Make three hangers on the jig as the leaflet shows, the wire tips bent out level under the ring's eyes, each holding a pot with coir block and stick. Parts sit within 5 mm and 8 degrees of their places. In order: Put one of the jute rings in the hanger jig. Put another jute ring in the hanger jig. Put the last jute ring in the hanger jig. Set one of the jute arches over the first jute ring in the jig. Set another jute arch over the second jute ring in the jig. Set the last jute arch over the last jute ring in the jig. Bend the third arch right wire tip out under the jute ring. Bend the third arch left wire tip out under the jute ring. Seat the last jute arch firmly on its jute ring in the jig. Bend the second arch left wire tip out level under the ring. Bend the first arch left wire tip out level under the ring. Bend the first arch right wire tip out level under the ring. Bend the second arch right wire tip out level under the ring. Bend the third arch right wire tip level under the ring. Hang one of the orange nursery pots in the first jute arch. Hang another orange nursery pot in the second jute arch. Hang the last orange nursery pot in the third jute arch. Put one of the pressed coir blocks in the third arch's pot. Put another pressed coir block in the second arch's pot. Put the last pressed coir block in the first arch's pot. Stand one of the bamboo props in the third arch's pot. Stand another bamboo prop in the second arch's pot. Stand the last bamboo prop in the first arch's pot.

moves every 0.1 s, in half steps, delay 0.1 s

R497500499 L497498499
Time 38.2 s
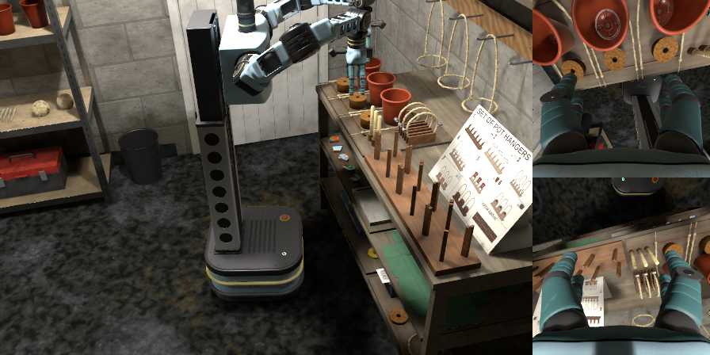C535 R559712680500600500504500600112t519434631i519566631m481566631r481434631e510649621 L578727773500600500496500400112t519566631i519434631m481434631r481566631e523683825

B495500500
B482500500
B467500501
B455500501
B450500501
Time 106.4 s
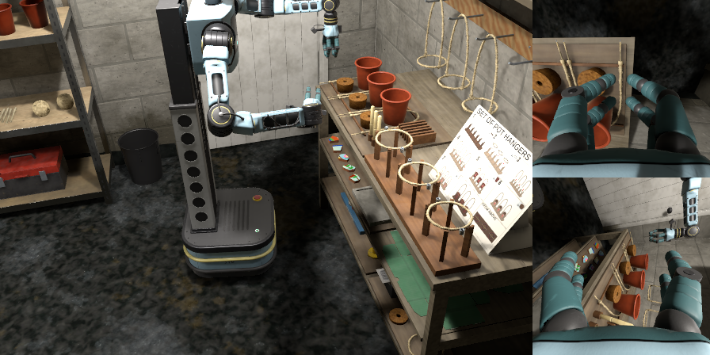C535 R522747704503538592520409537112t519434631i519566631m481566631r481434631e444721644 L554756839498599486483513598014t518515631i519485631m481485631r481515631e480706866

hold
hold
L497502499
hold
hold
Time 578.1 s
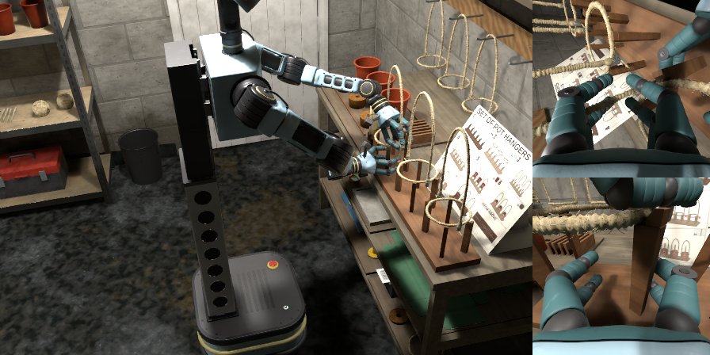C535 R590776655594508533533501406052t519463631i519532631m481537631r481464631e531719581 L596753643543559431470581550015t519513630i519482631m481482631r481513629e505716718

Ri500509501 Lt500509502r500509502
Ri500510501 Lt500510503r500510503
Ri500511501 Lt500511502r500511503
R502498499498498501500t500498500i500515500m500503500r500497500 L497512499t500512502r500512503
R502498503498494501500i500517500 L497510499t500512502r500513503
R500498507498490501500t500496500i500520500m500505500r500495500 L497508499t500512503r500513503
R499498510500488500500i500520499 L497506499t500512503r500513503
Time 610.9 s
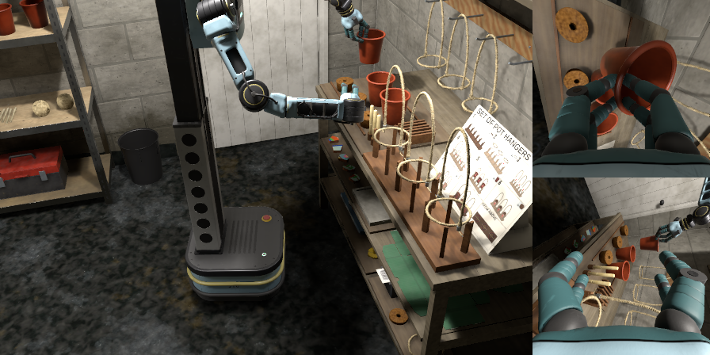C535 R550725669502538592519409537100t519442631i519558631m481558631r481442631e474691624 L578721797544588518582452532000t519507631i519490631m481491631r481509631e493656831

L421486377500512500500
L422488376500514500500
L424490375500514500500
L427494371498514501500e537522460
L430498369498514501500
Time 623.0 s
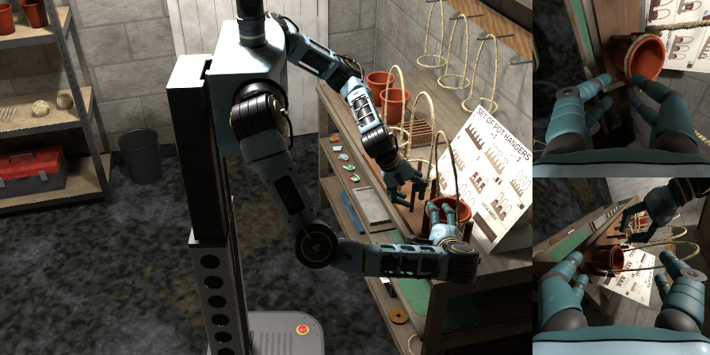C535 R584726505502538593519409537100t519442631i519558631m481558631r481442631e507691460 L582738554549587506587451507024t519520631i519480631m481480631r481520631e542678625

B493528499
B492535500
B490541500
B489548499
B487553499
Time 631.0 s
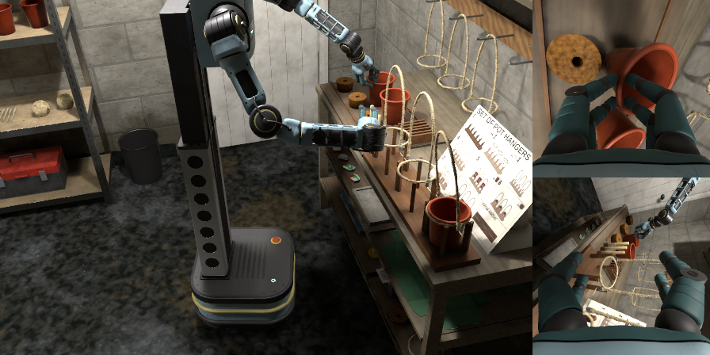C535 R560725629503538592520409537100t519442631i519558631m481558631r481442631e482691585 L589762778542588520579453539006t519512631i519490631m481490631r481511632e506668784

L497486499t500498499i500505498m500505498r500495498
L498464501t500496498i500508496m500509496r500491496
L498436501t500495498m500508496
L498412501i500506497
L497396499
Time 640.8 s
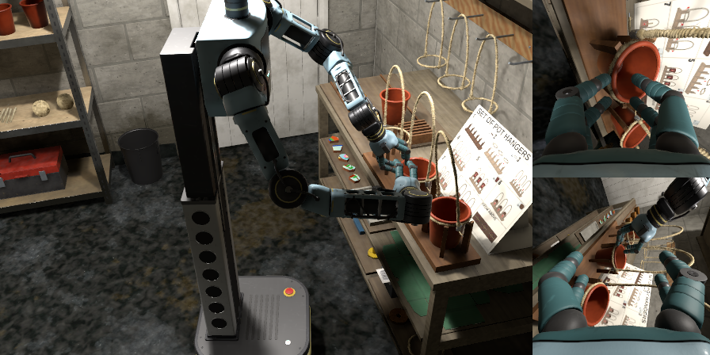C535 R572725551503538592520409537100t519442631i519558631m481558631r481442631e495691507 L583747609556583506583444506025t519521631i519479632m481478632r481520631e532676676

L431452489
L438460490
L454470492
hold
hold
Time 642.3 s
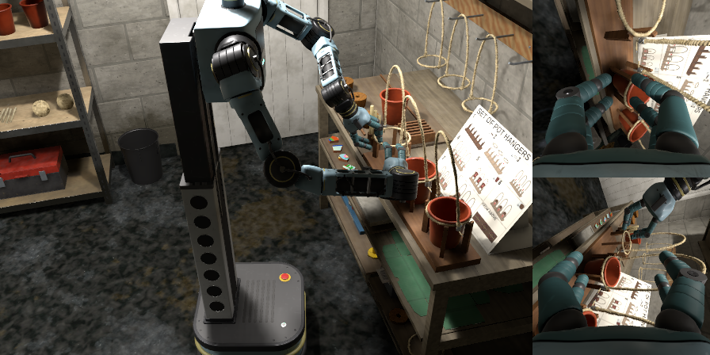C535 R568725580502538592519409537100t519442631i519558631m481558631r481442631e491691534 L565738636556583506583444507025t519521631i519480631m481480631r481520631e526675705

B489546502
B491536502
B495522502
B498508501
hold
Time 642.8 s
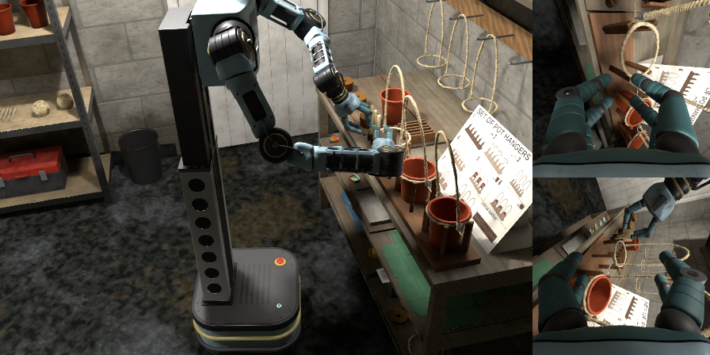C535 R565725598501539592519409538100t519442631i519558631m481558631r481442631e489691551 L562738653556583507583444508025t519521631i519480631m481480631r481520631e523675722

hold
hold
hold
hold
hold
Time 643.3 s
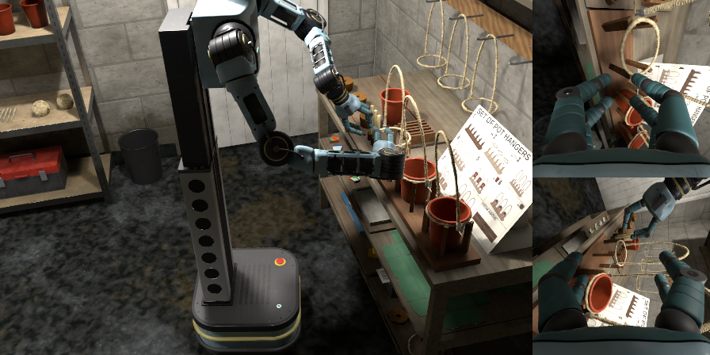C535 R565725596501538592519409537100t519442631i519558631m481558631r481442631e489691551 L562738651555583507583444507025t519521631i519480631m481480631r481520631e523675722

hold
hold
L493498520500498500500t499503500i500497500m500497500r500503500
L488496547
L483494577498496501500t500502500
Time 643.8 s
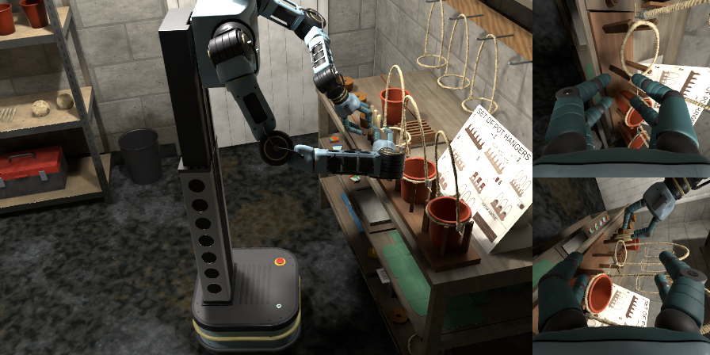C535 R565726596501538593519409537100t519442631i519558631m481558631r481442631e489691551 L562738653555583507583444508027t519522631i519478631m481479631r481522631e522675722

L479492598498494501500
L475492615499492503500
L474492625499490503500
L472492630499490503500
L473492632499490503500
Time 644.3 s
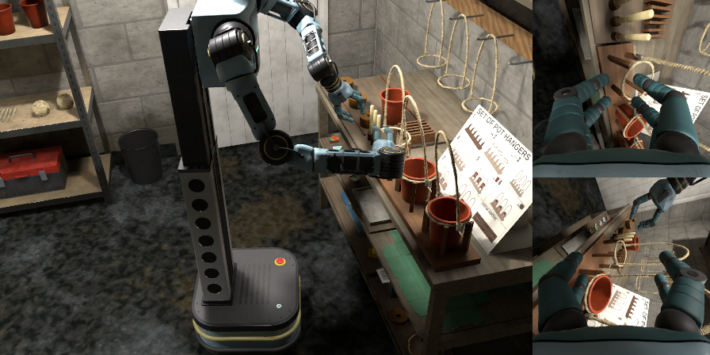C535 R565725596501538592519409537100t519442631i519558631m481558631r481442631e489691551 L558737674554584509583445512030t519523631i519477631m481477631r481523631e516671740

L476492633499490503500
L483492633499490503500
L496496632499488503500
L516498630499486503500
L537502622500484504500
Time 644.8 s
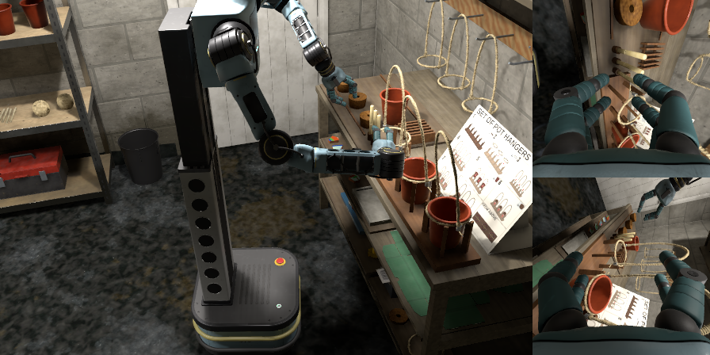C535 R565725596501538592519409537100t519442631i519558631m481558631r481442631e489691551 L555736702552585512583447519030t519523631i519477631m481477631r481523631e502661759

L560506613500484504500
L579510602499484505500
L594510589498484504500
L604512578498482504500
L611514570499482503500e550508471
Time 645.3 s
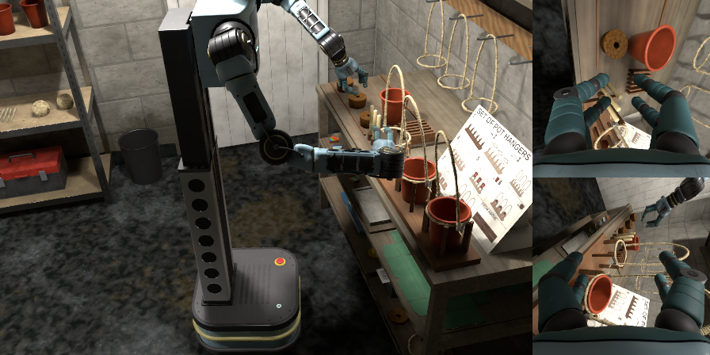C535 R565725596501538592519409537100t519442631i519558631m481558631r481442631e489691551 L569738723547587516582451528030t519523631i519477631m481477631r481523631e496655764

L614516563499482503500e559510463
L608522557499484503500
L583540542498488501500
L551558523498492501500
L520564507500496500500
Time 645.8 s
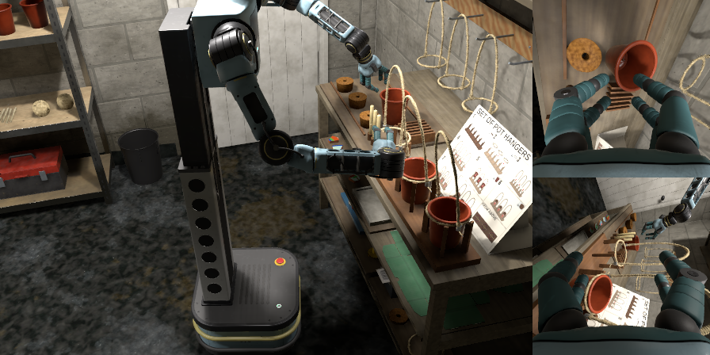C535 R565726596501538592519409537100t519442631i519558631m481558631r481442631e489691551 L591745736542588520580453538030t519523631i519477631m481477631r481523631e508659755

L503558498
L495538496
L495520496
hold
hold
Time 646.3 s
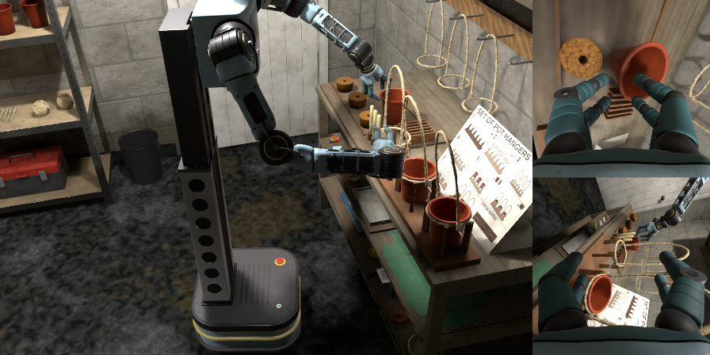C535 R565725596501538592519409537100t519442631i519558631m481558631r481442631e489691551 L592753736542588521579453539030t519523631i519477631m481477631r481523631e510663752

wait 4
L496500498
hold
hold
hold
L505508501
L515520505
L520530507
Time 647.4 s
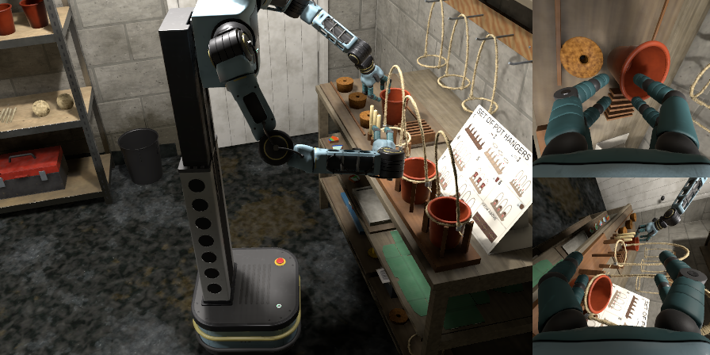C535 R565725596501538592519409537100t519442631i519558631m481558631r481442631e489691551 L592754736542588521579453539030t519523631i519477631m481477631r481523631e511664751

L520532507t500494500i500506500m500506500r500494500
L518532508
L514528508t500494500i500506500m500506500r500494500
L508518505t500494500i500506500m500506500r500494500
Lt500494500i500506500m500506500r500494500
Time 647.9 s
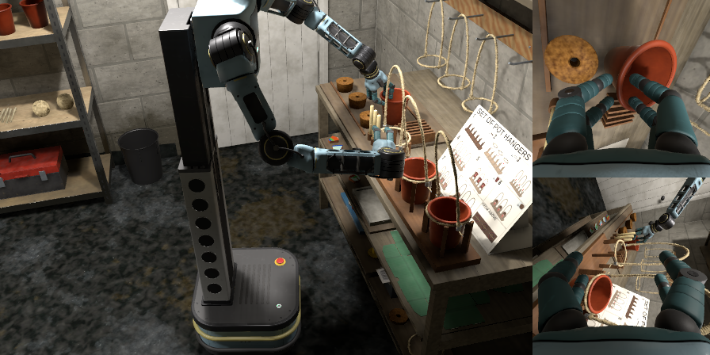C535 R565725596501538592519409537100t519442631i519558631m481558631r481442631e489691551 L597760737542588521579453539019t519517631i519482631m481482631r481518631e514667746

L500502500t500494500i500506500m500506500r500494500
Lt500494500i500506500m500506500r500494500
Lt500494500i500506500m500506500r500494500
Lt500494500i500506500m500506500r500494500
Lt500497498i500504498m500504498r500496498
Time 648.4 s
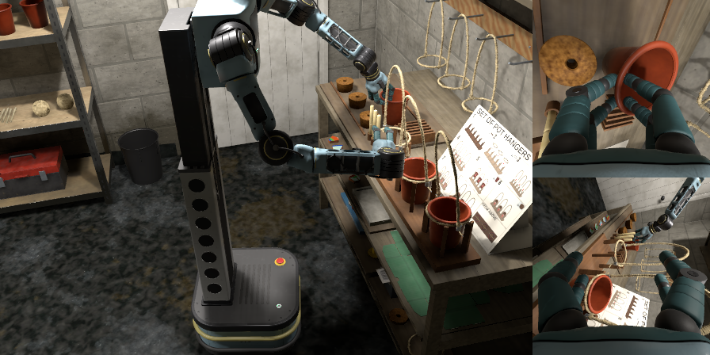C535 R565725596501538592519409537100t519442631i519558631m481558631r481442631e489691551 L597762737542588521579453539002t519508632i519490632m481490632r481510632e514668745

Lt500495496i500509495m500509495r500491495
L497486499t500494496r500491495
L497462499
L497432499t500495498
L497408499
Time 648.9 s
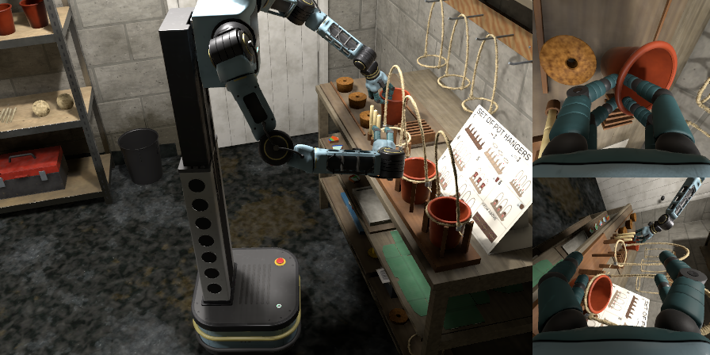C535 R565725596501538592519409537100t519442631i519558631m481558631r481442631e489691551 L597759737542588521579453539001t519508631i519491631m481491631r481509631e513665747

L497390499
L494382497
L485382490
L472384480500502500500
L449396465500504500500
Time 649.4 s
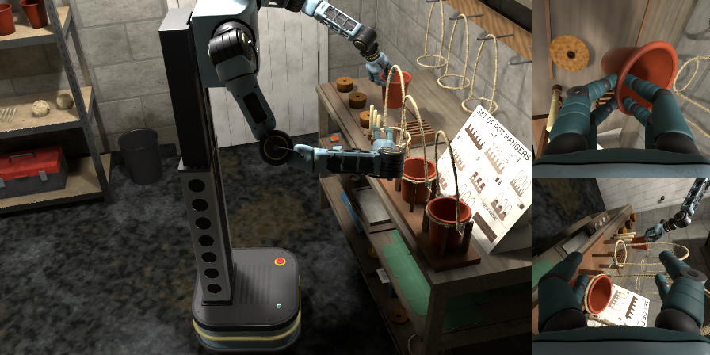C535 R565725596501538592519409537100t519442631i519558631m481558631r481442631e489691551 L596737737542588521579453539001t519508631i519491631m481491631r481509631e509656757

L425412447500508500500
L405434433500508500500
L392454422500510500500e462478527
L384470417501510502500e470484520
L380478415499510503500e476490514
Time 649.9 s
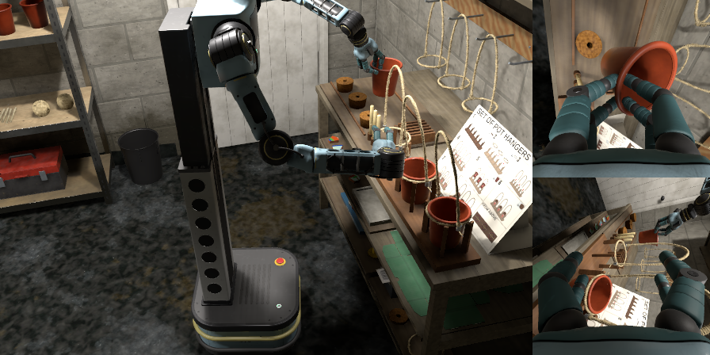C535 R565725596501538592519409537100t519442631i519558631m481558631r481442631e489691551 L580722725544588519581452535001t519508631i519491631m481491631r481509631e500650764

L383482411499512503500e484496509
L389484405498512501500
L400488394500514500500
L418494381500516500500
L442498370499518503500
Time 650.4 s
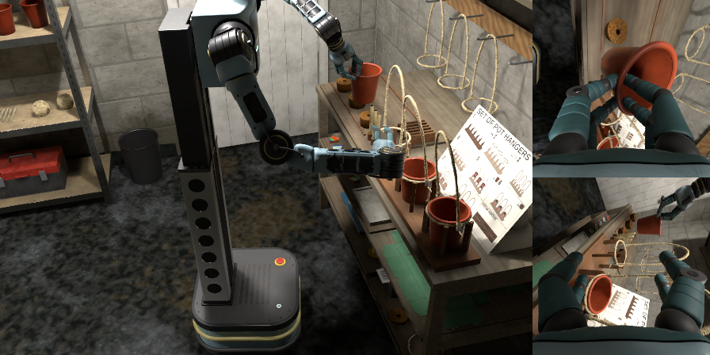C535 R565725596501538592519409537100t519442631i519558631m481558631r481442631e489691551 L559718708545588515583452528001t519508631i519491631m481492631r481509631e499650764

L467502361499518503500
L483506357498518501500
L494508355500520500500
L498508359500518500500e580536392
L500508370500518500500e567528398
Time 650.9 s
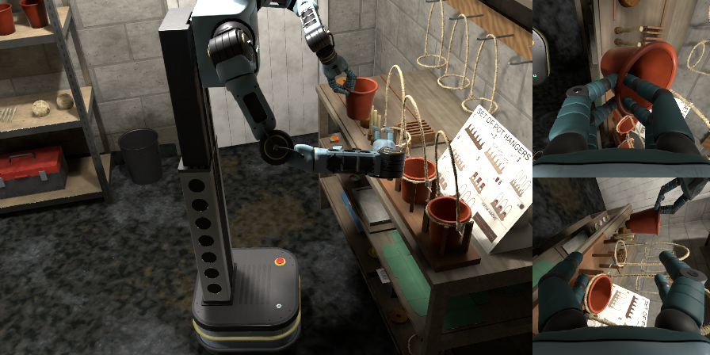C535 R565726596501538592519409537100t519442631i519558631m481558631r481442631e489691551 L552719677546588509587453516001t519508631i519491631m481492631r481509631e518661745

L501506391499516498500
L499506412497512499500
L499502440497508499500
L497500467
hold
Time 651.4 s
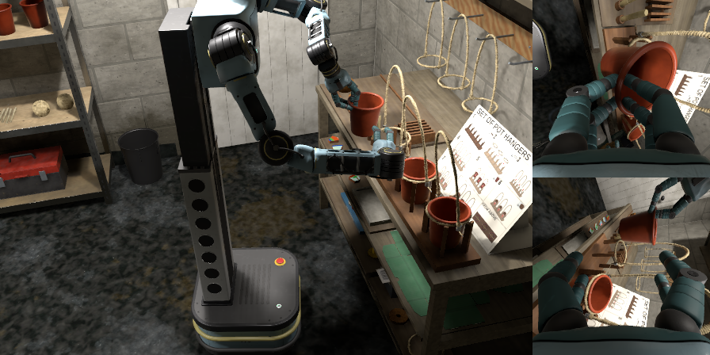C535 R565726596501538592519409537100t519442631i519558631m481558631r481442631e489691551 L553721658546588505588453509001t519508631i519491631m481492631r481509631e525664731

hold
L498500501
hold
L502500503
L520502507502502499500
L541504511501502497500
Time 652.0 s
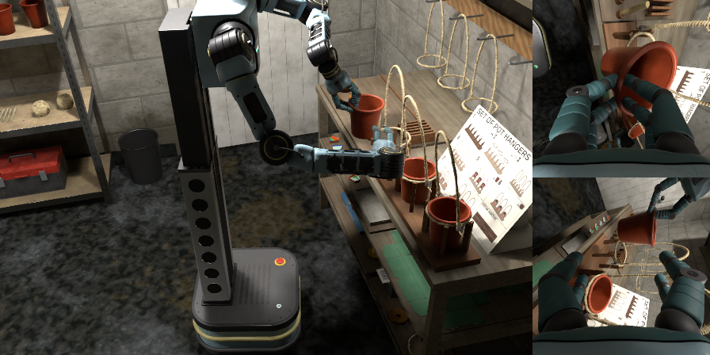C535 R565725596501538592519409537100t519442631i519558631m481558631r481442631e489691551 L553721656547588504588453509001t519508631i519491631m481492631r481509631e526664730

L560508516502502496500
L573510517
L579510521502500496500
L581512520501500495500
L577522520501500495500
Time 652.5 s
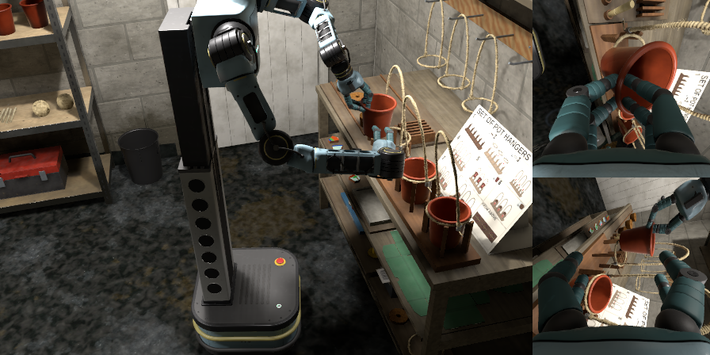C535 R565725596501538592519409537100t519442631i519558631m481558631r481442631e489691551 L567723659548588506587452507001t519508631i519491631m481492631r481509631e526663730

L566538517
L545558513
L525576506501500497500
L509588504
L500590500
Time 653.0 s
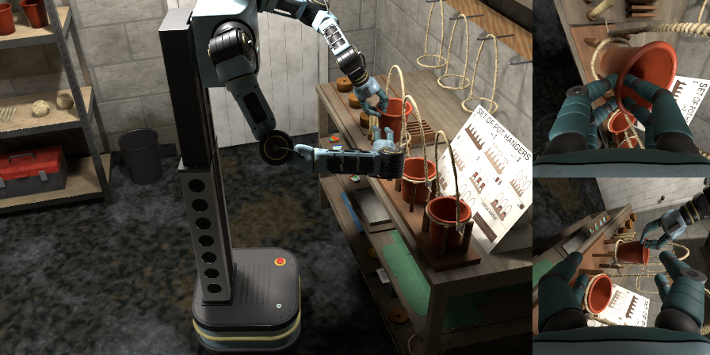C535 R565725596501538592519409537100t519442631i519558631m481558631r481442631e489691551 L578734662549587506586450507001t519508631i519491631m481492631r481509631e526666727

L497580502
L496566500
L496552500
L496542500
L497536502
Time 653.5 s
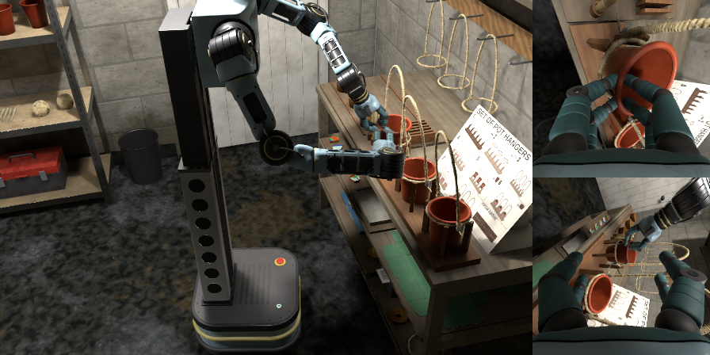C535 R565725596501538592519409537100t519442631i519558631m481558631r481442631e489691551 L578748662550586506586450507001t519508631i519491631m481492631r481509631e524671724

L498530501
L497522502
hold
hold
hold
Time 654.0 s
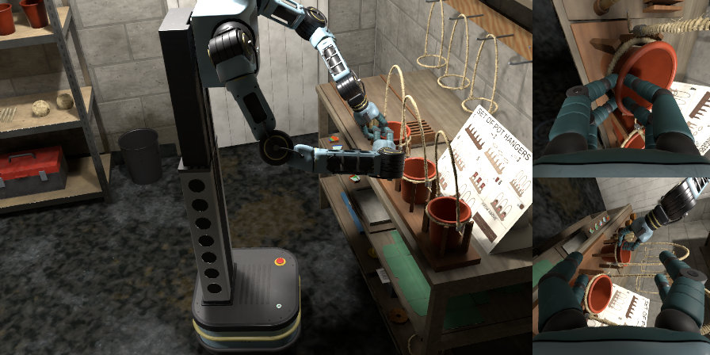C535 R565725596501538592519409537100t519442631i519558631m481558631r481442631e489691551 L578754662550586506586450507001t519508631i519491631m481492631r481509631e523674722

L498498501
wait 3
L499498503
hold
hold
Lt500497499i500503499m500504499r500496499
Lt500501500i500499500m500501500r500499500
Lt500502500i500498500m500498500r500502500
Lt500504500i500496500m500496500r500504500
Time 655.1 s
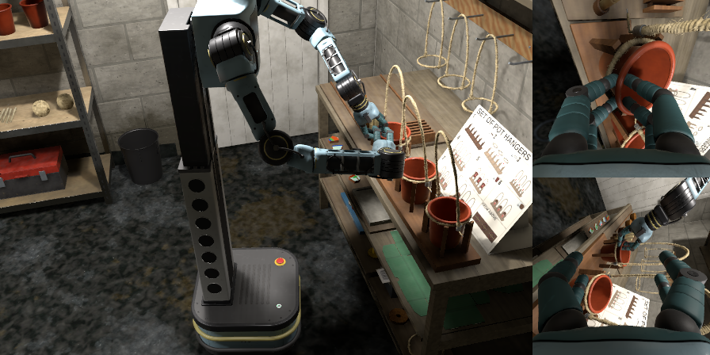C535 R565725596501538592519409537100t519442631i519558631m481558631r481442631e489691551 L578754662550586506586450507004t519510631i519490631m481490631r481510632e523674722

Lt500510500i500490500m500489500r500510499
Lt500511500i500490500m500488500r500511499
Lt500507500m500487500r500507500
Lt500502500i500494500m500490500
Lm500493500
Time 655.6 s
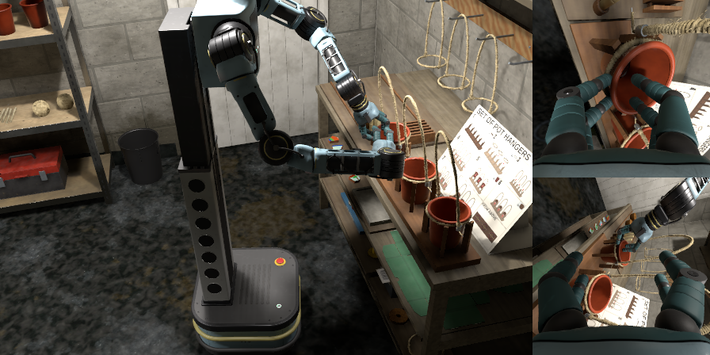C535 R565725596501538592519409537100t519442631i519558631m481558631r481442631e489691551 L578754662550586506586450507023t519520631i519481631m481479631r481520631e523674722

Li500496501m500501500
L494490501m500504500r500499500
L486476499
L473460497i500501500
L458452495i500502500
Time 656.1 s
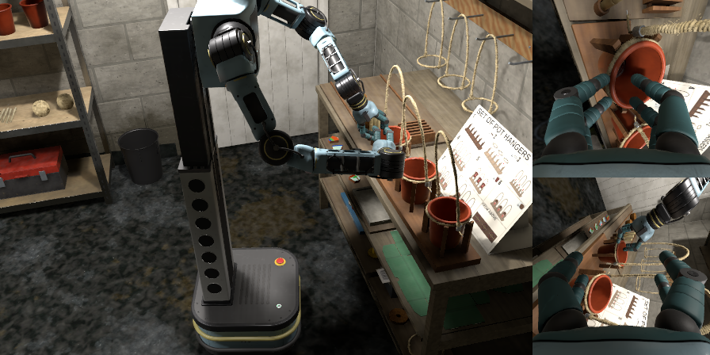C535 R565726596501538592519409537100t519442631i519558631m481558631r481442631e489691551 L577751661550586506586450507027t519520631i519477631m481479631r481520631e523673723

L445450493
L433450488i500502500e503486517
L431454489
L437460488
L454470492
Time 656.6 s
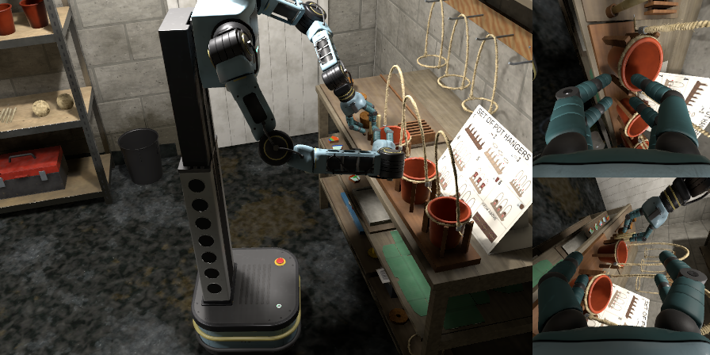C535 R565725596501538592519409537100t519442631i519558631m481558631r481442631e489691551 L564741659550586506586449507024t519520631i519480631m481479631r481520631e523671728

L472484496
L486492499
hold
hold
hold
L497500527504504500500t500506500i500494500m500494500r500506500
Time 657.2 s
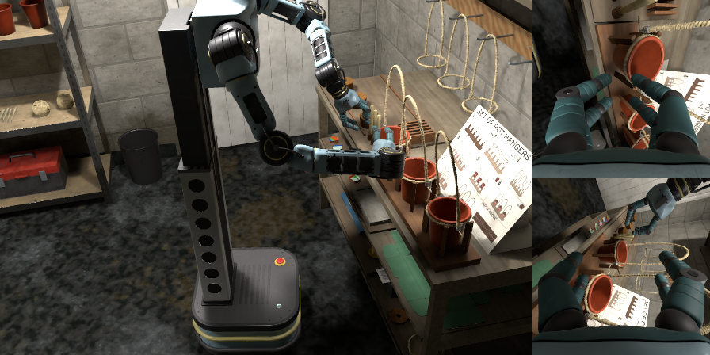C535 R565725596501538592519409537100t519442631i519558631m481558631r481442631e489691551 L561739659550586506586450507024t519520631i519480631m481479631r481520631e523670728

L496500553511508498500t500518500i500482500m500483500r500518500
L495498586515512498500t500529500i500471500m500472500r500529500
L492498609520514498500t500528500i500471500m500471500r500529500
L492498628523516496500
L491498638527518495500
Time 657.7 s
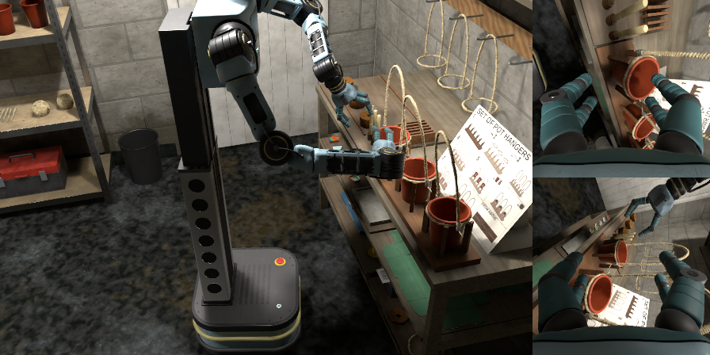C535 R565725596501538592519409537100t519442631i519558631m481558631r481442631e489691551 L561739672552585510586448496083t519551632i519452632m481452631r481548632e521667736

L489500643527520495500
L490500645527520495500
L493502646530520496500
L495506642532522495500
L501512632536524495500
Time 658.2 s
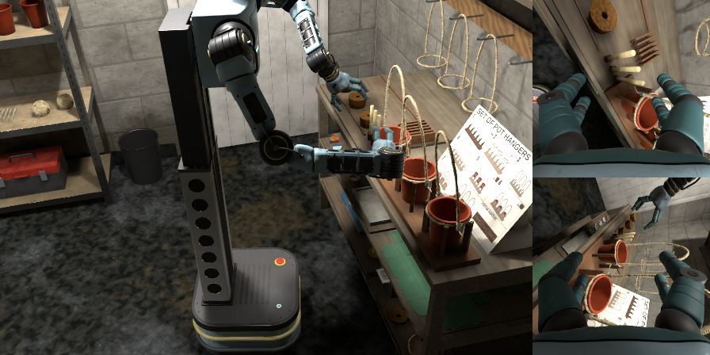C535 R565725596501538592519409537100t519442631i519558631m481558631r481442631e489691551 L559739702557580519582448474093t519555631i519445631m481445631r481554632e509659755

L506520620538526494500e459476533
L512528600541528495500
L519534579541528495500
L525540557543528493500
L527544542542530492500
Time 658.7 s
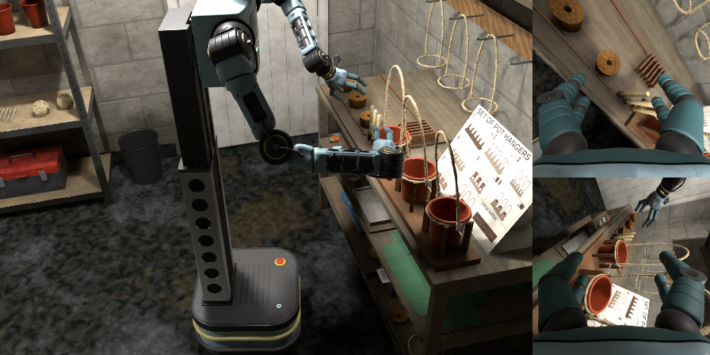C535 R565725596501538592519409537100t519442631i519558631m481558631r481442631e489691551 L563745725565570528570458443093t519555631i519445631m481445631r481554632e502655761

L528546532540530493500
L530546527540530493500
L531548526540528493500
L530548524540528493500
L530548524541528495500e516544465
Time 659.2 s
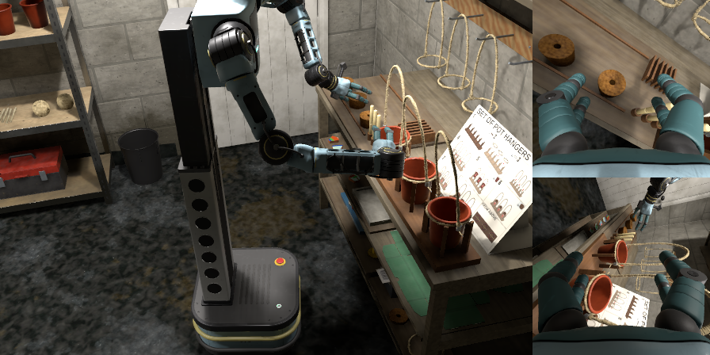C535 R565725596501538592519409537100t519442631i519558631m481558631r481442631e489691551 L569753731574559532556472422093t519555631i519445631m481445631r481554632e506660757

L530548524541530495500e510546466
L528544523536528495500e510542466
L524540521534524494500e510538466
L520532518527520495500e506534471
L515524514521516497500e503528477
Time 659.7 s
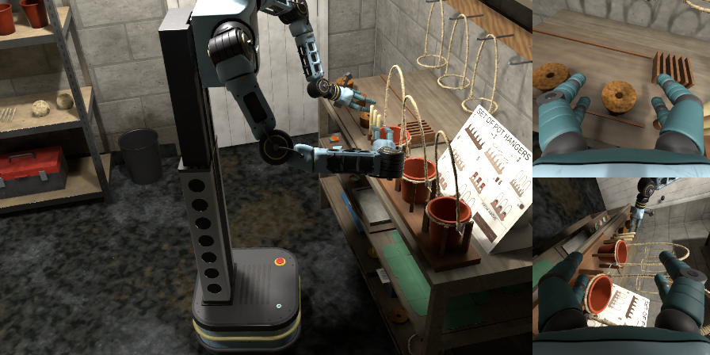C535 R565725596501538592519409537100t519442631i519558631m481558631r481442631e489691551 L576763736583547531538494408093t519555631i519445631m481445631r481554632e509669750

L508516509e499518487
hold
hold
hold
hold
L508512502
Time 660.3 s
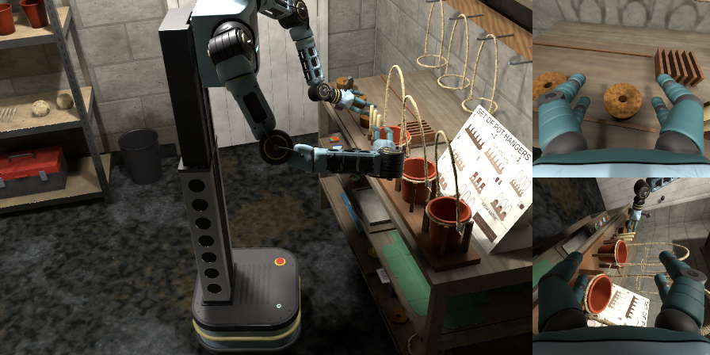C535 R565725596501538592519409537100t519442631i519558631m481558631r481442631e489691551 L578765737585544530533500406093t519555631i519445631m481445631r481554632e509673747

L518526503502500499500
L524538505
L524542505t500495500i500505500m500506500r500495500
L519542505t500489500i500511500m500512500r500489500
L515540503t500489500i500511500m500512500
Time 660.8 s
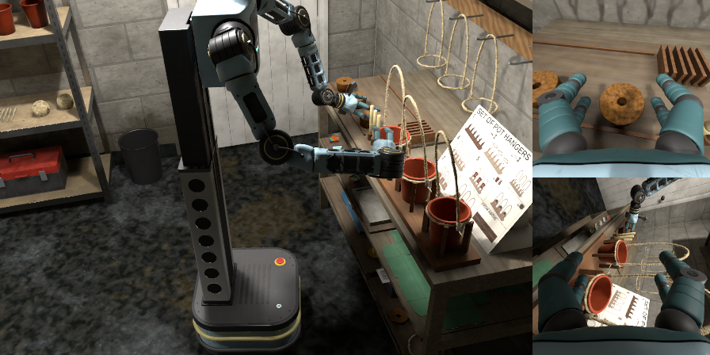C535 R565725596501538592519409537100t519442631i519558631m481558631r481442631e489691551 L582773738585543530533500406084t519550631i519450632m481450631r481550632e510679740

L508528502t500489500i500511500m500511500r500490500
Lt500499500i500502500m500503500r500498500
Lt500498500i500505500m500508500r500493500
Lt500496500i500509500m500513500r500488500
Li500510500m500513500
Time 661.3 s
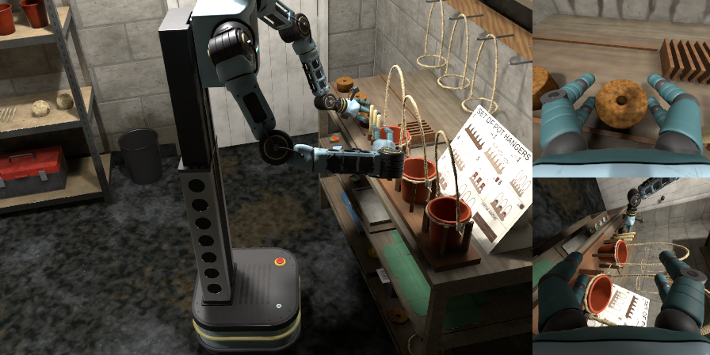C535 R565725596501538592519409537100t519442631i519558631m481558631r481442631e489691551 L584776739585544530533501406064t519541631i519460632m481457631r481544631e509682736

Lt500496500r500488500
hold
Lt500501500i500495500m500504500r500494500
L497486499m500505500r500493500
L495464499m500506500r500492500
L492432498m500507500r500491499
